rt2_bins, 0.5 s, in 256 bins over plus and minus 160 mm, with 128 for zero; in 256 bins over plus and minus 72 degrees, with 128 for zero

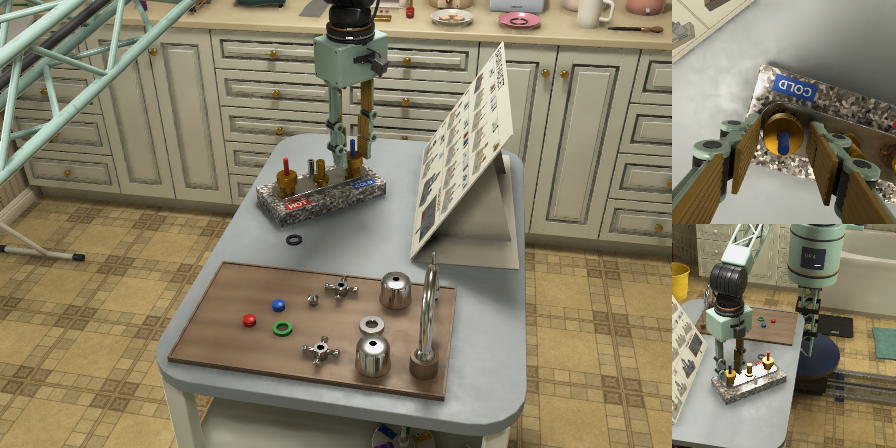R 1085 -189 91, 0 0 -100, -78 62 0, 50. Base. Camera -140 -466 765, 80 21 -56, 23 -97 -3

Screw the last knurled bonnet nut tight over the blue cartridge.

0 128 128 128 128 128 207 183 128 128 128
